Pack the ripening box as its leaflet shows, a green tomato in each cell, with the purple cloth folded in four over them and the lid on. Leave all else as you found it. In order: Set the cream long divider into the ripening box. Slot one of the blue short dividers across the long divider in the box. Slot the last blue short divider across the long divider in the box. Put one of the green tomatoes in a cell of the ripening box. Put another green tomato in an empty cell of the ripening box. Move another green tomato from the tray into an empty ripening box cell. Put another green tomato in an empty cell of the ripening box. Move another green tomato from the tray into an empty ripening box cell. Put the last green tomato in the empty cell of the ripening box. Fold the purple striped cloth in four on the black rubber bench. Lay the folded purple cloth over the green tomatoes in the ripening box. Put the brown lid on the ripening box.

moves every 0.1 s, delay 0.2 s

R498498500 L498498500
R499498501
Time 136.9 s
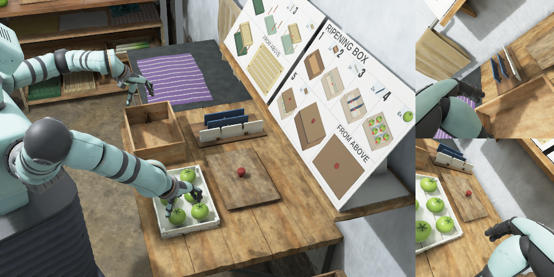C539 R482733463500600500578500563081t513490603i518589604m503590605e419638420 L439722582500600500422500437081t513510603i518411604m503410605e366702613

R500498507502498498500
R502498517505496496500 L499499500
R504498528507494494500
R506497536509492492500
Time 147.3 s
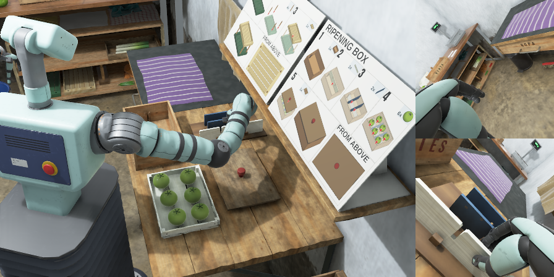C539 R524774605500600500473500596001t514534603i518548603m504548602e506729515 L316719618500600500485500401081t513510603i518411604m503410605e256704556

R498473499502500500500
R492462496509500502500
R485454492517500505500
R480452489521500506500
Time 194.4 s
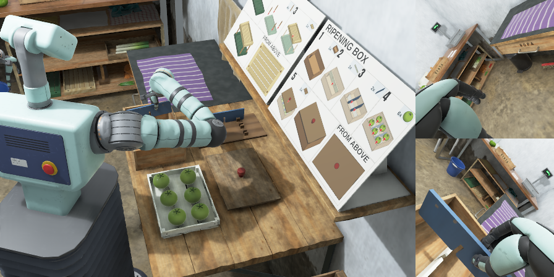C539 R448751609502600502464499593001t515534603i518548603m504547602e503722531 L316721617501600500484500401081t512508604i518413605m503413606e253689549

R502508499500500503500
R503509500499500504500
R503507500499500503500
R503504500500500502500
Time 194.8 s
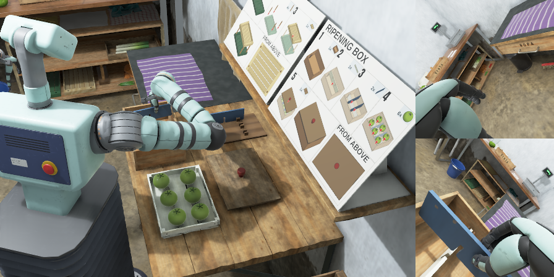C539 R448754609498600501464498593001t514534603i518548603m504547602e503724529 L316721617501600500484500401081t512508604i518413605m503413606e253689549

hold
R501500499
hold
hold
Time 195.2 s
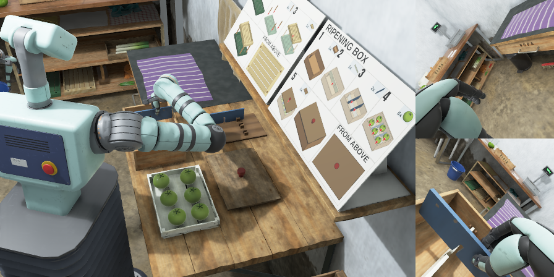C539 R449756609496600501464498593001t515534603i518548603m504547602e503725528 L316721617501600500484500401081t512508604i518413605m503413606e253689549

R500500498499500500500
R499501497
R499503498
R500506498
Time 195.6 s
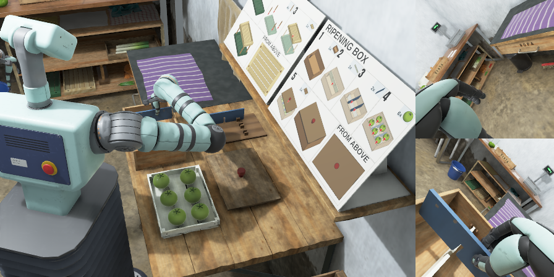C539 R449757609496600500464499593001t515534603i518548603m504547602e503725528 L316721617501600500484500401081t512508604i518413605m503413606e253689549

R500508498
R500511499
R500516499
R500519499
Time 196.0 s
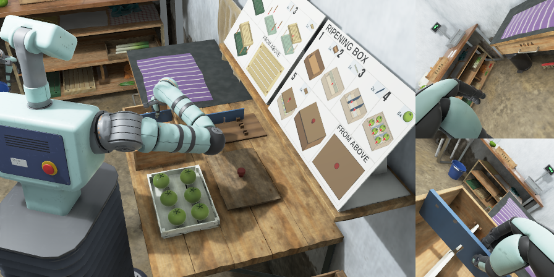C539 R449761608496600500464499593001t515534603i518548603m504547602e502728527 L316721617501600500484500401081t512508604i518413605m503413606e253689549

R500518499
R500515499
R501512498
R500510498
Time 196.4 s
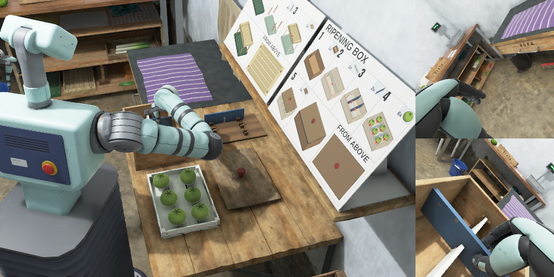C539 R449769608496600500464499593001t515534603i518548603m504547602e500732526 L316721617501600500484500401081t512508604i518413605m503413606e253689549

R500507499
R500504499
R500502499
hold
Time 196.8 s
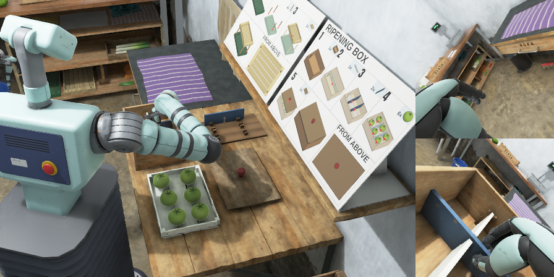C539 R449773608496600500464499593001t515534603i518548603m504547602e499734525 L316721617501600500484500401081t512508604i518413605m503413606e253689549

hold
R501498499t500510496i500494498m500496498
R500497499t500504499i500498500m500499500
R500497499t500499500i500501500m500501500
R500498499500499500500t500499500i500501500m500501500
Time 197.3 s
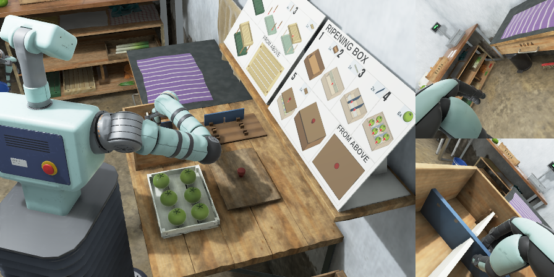C539 R449773608496600500464499593002t515534603i518548604m504547602e499734525 L316721617501600500484500401081t512508604i518413605m503413606e253689549

Rt500498500i500502500m500502500
Rt500498500i500502500m500503500
Rt500496500i500504500m500504500
Rt499493500i500504500m500504501
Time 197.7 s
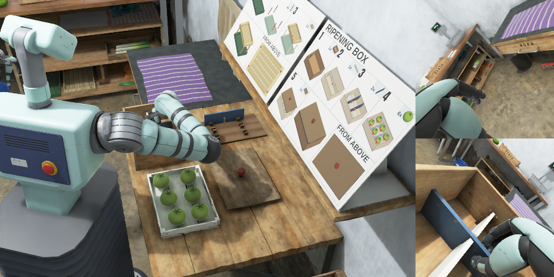C539 R449773608496600500464499593006t515531603i518550604m504549602e500734525 L316721617501600500484500401081t512508604i518413605m503413606e253689549

R500494499t499493501i500504501m500504502
R500483499t499494501i500503501m500504502
R501470499t499496501i499503501m499504502e505489506
R502458500
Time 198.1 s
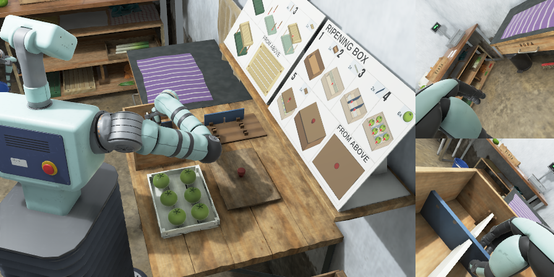C539 R449770608496600500464499593018t514524604i518555604m504554604e500732526 L316721617501600500484500401081t512508604i518413605m503413606e253689549

R508455502500501500500t499498500
R524463506500502499500
R539476510499502499500
R547489512500503499500
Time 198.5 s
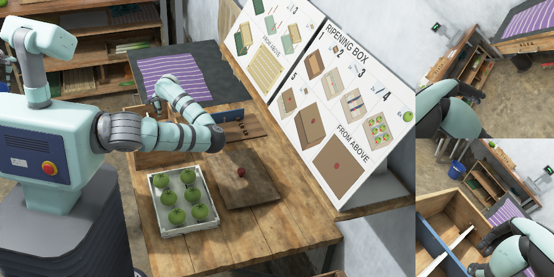C539 R454753610497600500465499594023t513522604i517557605m503557605e505723528 L316721617501600500484500401081t512508604i518413605m503413606e253690549

R550496513500503499500
R551499514500503499500
R551499514500503499500
R550499514500503498500
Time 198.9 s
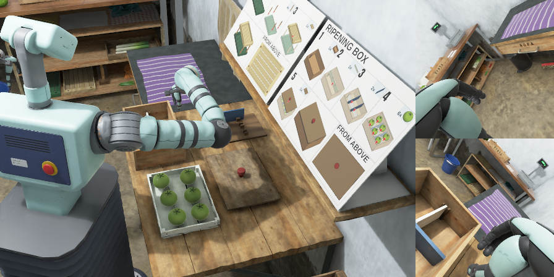C539 R475750616498600499469500595023t513521604i517557605m503557605e508718526 L316721617501600500484500401081t512508604i518413605m503413606e253690549

R550499514501503498500
R550501513501503498500
R549507513500503498500
R546517512
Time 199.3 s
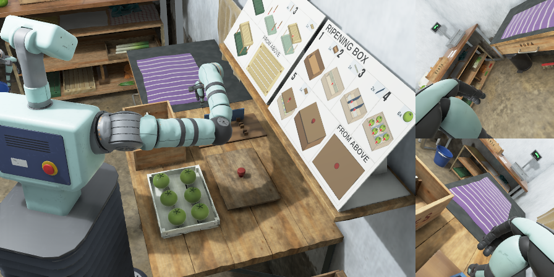C539 R498751622499600500473500596023t513521604i517557605m503557605e507716528 L316721617501600500484500401081t512508604i518413605m503413606e253690549

R542523511
R539524510501501499500
R532520508
R522513505
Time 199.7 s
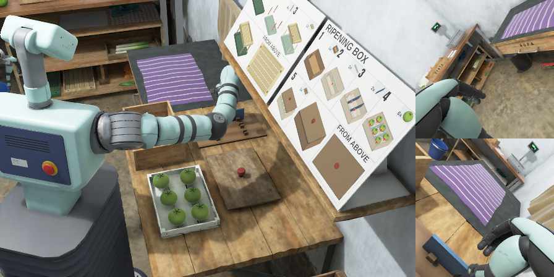C539 R517760628499600500474500597023t513521604i517557605m503557605e502717537 L316721617501600500484500401081t512508604i518413605m503413606e253690549

R512507502
R505502500
hold
hold
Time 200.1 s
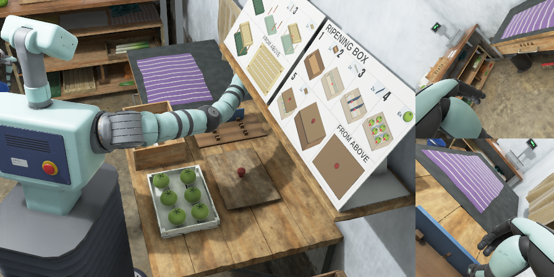C539 R524764629500600500475500597023t513521604i517557605m503557605e498716543 L316721617501600500484500401081t512508604i518413605m503413606e253690549

R497509501500499499500
R496519504499498499500
R497519503
R498515500
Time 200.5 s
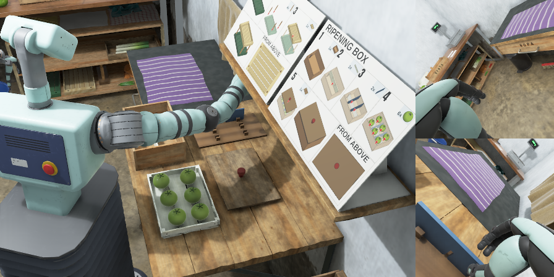C539 R523769630501600500473501596023t513521604i517557605m503557605e496716547 L316721616501600500484500401081t512508604i518413605m503413606e253690549

R499508498
hold
hold
hold
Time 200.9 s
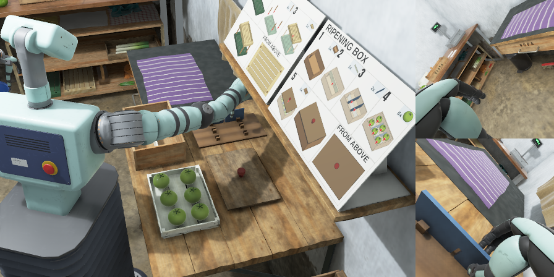C539 R523773631501600499473501596023t513521604i517557605m503557605e493717549 L316721617501600500484500401081t512508604i518413605m503413606e253690549

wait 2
Rt500505501i501496501m500496501
Rt501512498i501492498m500492497
Rt501513498i501492498m500492497
Rt502514496i500492497m500492496
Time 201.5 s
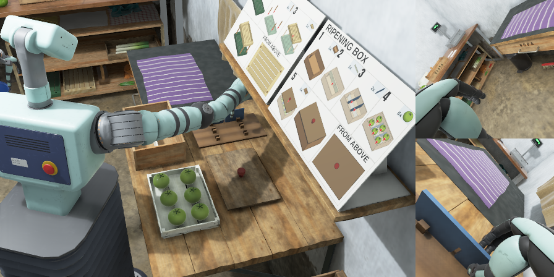C539 R523773631501600499473501596020t513523605i518555605m503555605e493717549 L316721617501600500484500401081t512508604i518413605m503413606e253690549

Rt502512496i499492497m501493497
Rt502513496i499492497m501493497
Rt502514495i499492497
Rt502514494m500494497
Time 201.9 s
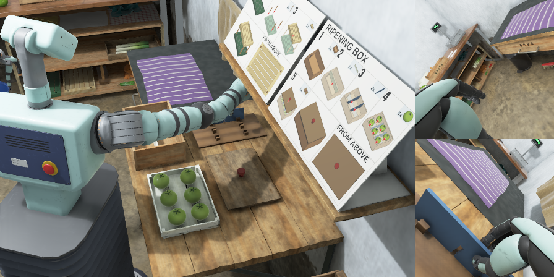C539 R523773631501600499473501596002t514533603i518548603m504548602e493717549 L316721617501600500484500401081t512508604i518413605m503413606e253690549

hold
hold
hold
hold
hold
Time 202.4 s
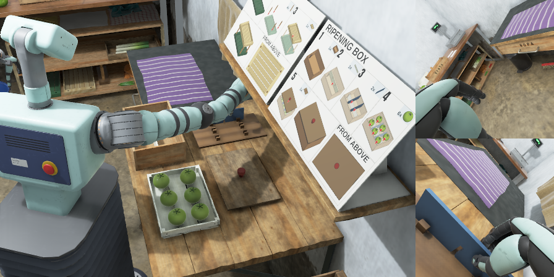C539 R523773631501600499473501596001t514534603i518547603m504548602e493717549 L316721617501600500484500401081t512508604i518413605m503413606e253690549

hold
R498487498
R496476498
R483471494501500500500
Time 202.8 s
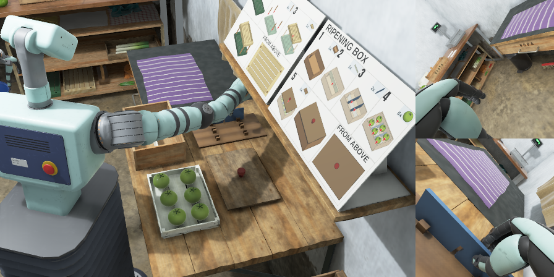C539 R523772631501600499473501596001t514534603i518548603m504548602e494717547 L316721617501600500484500401081t512508604i518413605m503413606e253690549

R468470489501500501500
R460471486
R457472486
R458471487
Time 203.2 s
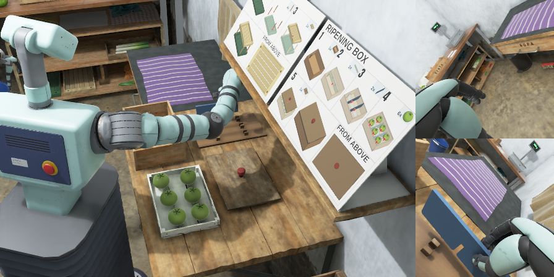C539 R511759627501600500473500596001t515534603i518548603m504546601e503719535 L316721617501600500484500401081t512508604i518413605m503413606e253690549

R461468487
R464469483500498502500
R465474477
R465485470500497501500
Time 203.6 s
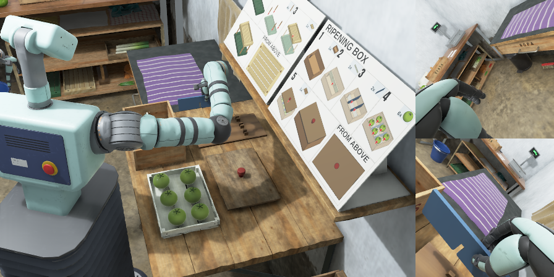C539 R494747621500600500472500596001t515534603i518548603m504546601e508715527 L316721617501600500484500401081t512508604i518413605m503413606e253690549

R463496466500497501500
R462501465500497501500
R462502465500496501500
R462502465500496501500
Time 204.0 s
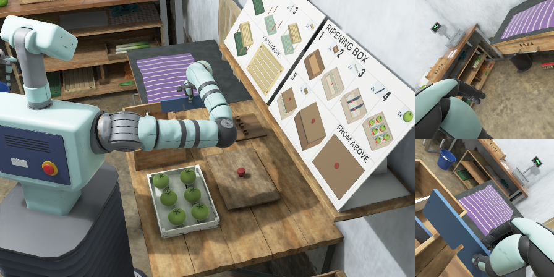C539 R478744608500600501469499595001t515534603i518548603m504546601e512713518 L316721616501600500484500401081t512508604i518413605m503413606e253690549

R463502465500497501500
R466501468499497501500e501502491
R470501472499497501500
R478500480
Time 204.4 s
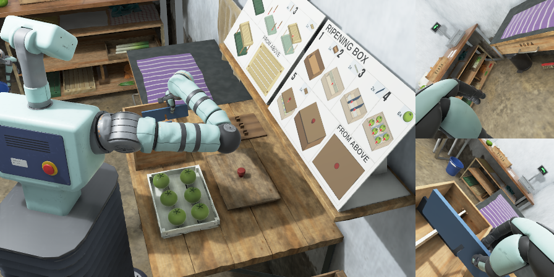C539 R460745591500600501464499593001t515534603i518548603m504546601e513712512 L316721617501600500484500401081t512508604i518413605m503413606e253689549

R486500487
R493500493500499500500
hold
R500498499500499501500
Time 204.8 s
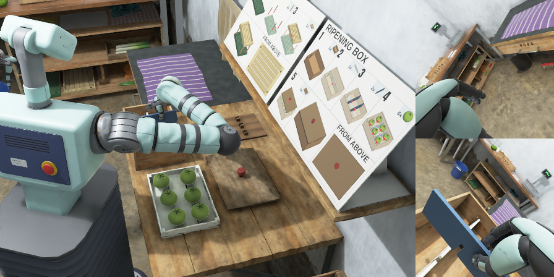C539 R455746587500600501463499593001t515534603i518548603m504546601e513713511 L316721617501600500484500401081t512508604i518413605m503413606e253689549

hold
hold
hold
hold
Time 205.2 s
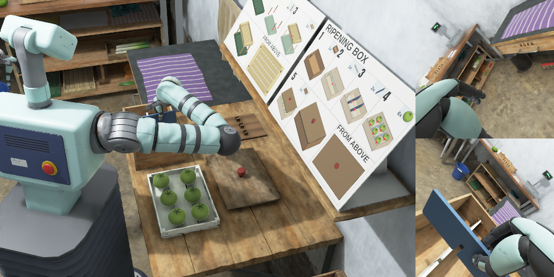C539 R455746587499600501462499592001t515534603i518548603m504546601e513713510 L316721617501600500484500401081t512508604i518413605m503413606e253689549

R501499499
hold
R501499499
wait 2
R500502498500499498500
R500505498500497497500
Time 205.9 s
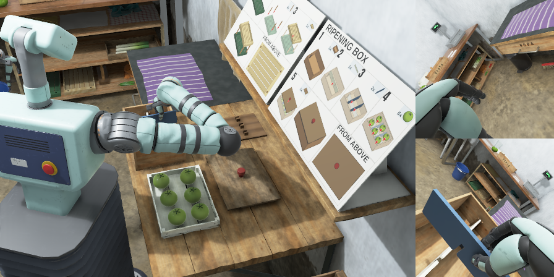C539 R455746587499600501462499592001t515534603i518548603m504546601e513713510 L316721617501600500484500401081t512508604i518413605m503413606e253689549

R500507498
R499509498
R497507498
R495503497
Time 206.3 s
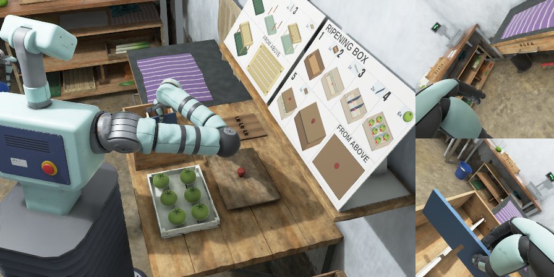C539 R455749586501600501459500591001t515534603i518548603m504546601e513715510 L316721617501600500484500401081t512508604i518413605m503413606e253689549

R496504498500500501500
R500507499500500502500
R502509499499500503500
R503508499499500504500
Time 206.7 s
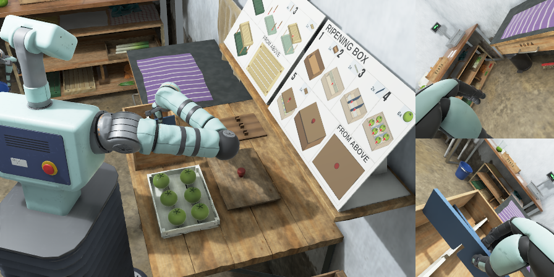C539 R454752586500600501459499591001t515534603i518548603m504546601e512717510 L316721617501600500484500401081t512508604i518413605m503413606e253689549

R503506500499500504500
R503505500
R501502500500500501500
hold
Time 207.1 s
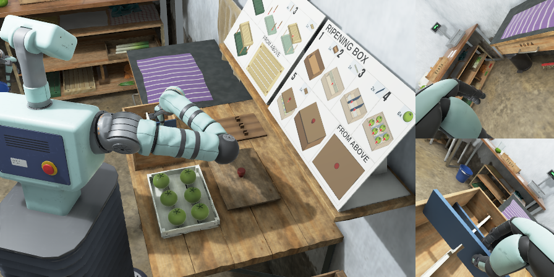C539 R455756586495600499459499591001t515534603i518548603m504546601e512719507 L316721617501600500484500401081t512508604i518413605m503413606e253689549

hold
hold
R499500498
R498502498501499499500
R498504498
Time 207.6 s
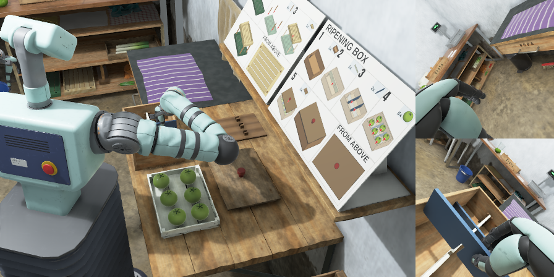C539 R455756586495600499460499591001t515534603i518548603m504546601e512719507 L316721617501600500484500401081t512508604i518413605m503413606e253689549

R499506499
R500508499
R500511499
R501515499
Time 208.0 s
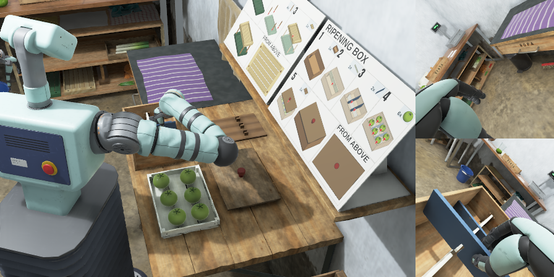C539 R454759586496600500459498591001t515534603i518548603m504546601e511721507 L316721617501600500484500401081t512508604i518413605m503413606e253689549

R500518499e494516495
R500518499
R500515499
R500513499
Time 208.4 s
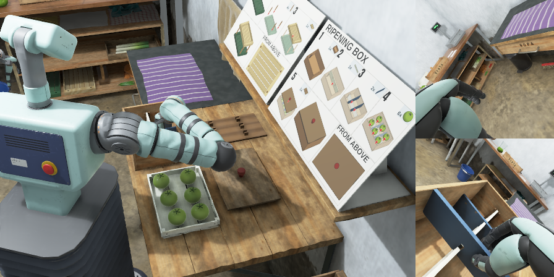C539 R454767586495600500459498591001t515534603i518548603m504546601e509727505 L316721617501600500484500401081t512508604i518413605m503413606e253689549

R500510499
R500507499
R500504499
R500502499
